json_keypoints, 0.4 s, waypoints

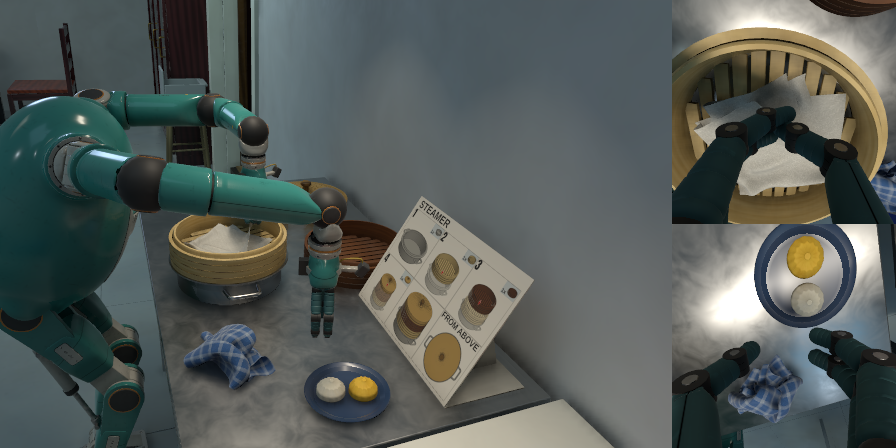R 458 -596 148, 0 -1 -100, -34 -94 1, 46, tips 0 -32 146, 12 32 146, -12 31 147. L 433 -144 163, 0 0 -100, 34 -94 0, 0, tips 0 -3 142, 12 3 145, -12 -12 143. Base. Camera 135 -1424 764, 35 84 -42, 93 -36 6
{"right": {"points": [457.3, -594.5, 268.4, 468.7, -564.6, 148.1, 446.6, -626.7, 148.7], "thumb": [0.0, -31.7, 145.6], "index": [11.5, 31.6, 146.4], "middle": [-11.5, 31.3, 146.5]}, "left": {"points": [433.0, -144.5, 283.0, 436.8, -153.8, 163.0, 430.0, -135.0, 163.0], "thumb": [0.0, -2.6, 141.8], "index": [11.5, 2.5, 145.0], "middle": [-11.5, -12.4, 143.4]}, "base": [0.0, 0.0, 0.000]}

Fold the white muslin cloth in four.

{"right": {"points": [454.2, -500.0, 309.8, 466.4, -474.6, 189.8, 442.6, -525.1, 189.7], "thumb": [0.0, -26.6, 144.6], "index": [11.5, 25.9, 146.6], "middle": [-11.5, 26.0, 146.6]}, "left": {"points": [413.4, -112.3, 292.2, 420.2, -120.1, 172.2, 406.7, -104.6, 172.2], "thumb": [0.0, -21.1, 128.5], "index": [11.5, 19.8, 134.3], "middle": [-11.5, -3.0, 139.8]}, "base": [0.0, 0.1, 0.000]}
